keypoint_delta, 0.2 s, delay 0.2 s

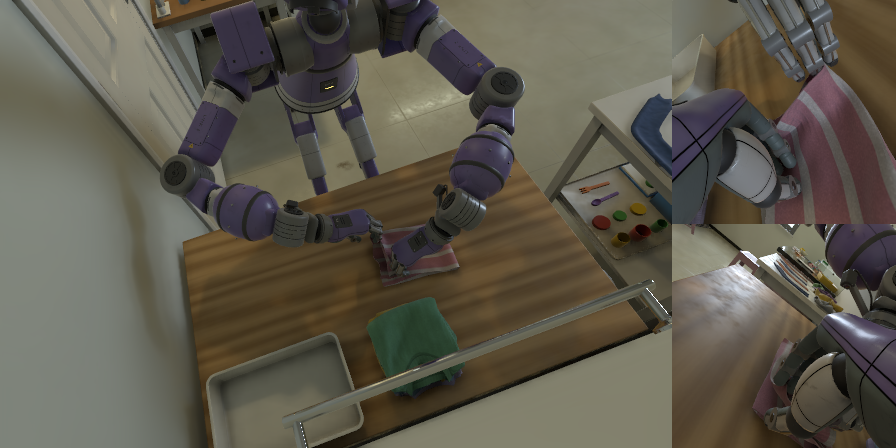R -22 813 432, 30 95 5, 90 -30 30, 24, tips 15 27 125, 21 66 125, 4 66 126, -12 66 122. L 78 854 373, 0 100 0, 94 0 35, 10, tips 15 -34 125, 21 -59 125, 4 -59 125, -13 -60 122. Base. Camera 872, -10 86 50, 99 11 0

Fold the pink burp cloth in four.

R500500500496501498504499501t500501500i500500500m500500500r500499500 L500503500505500502496500499t500500499i500500501m500499500r500499500 B500500500
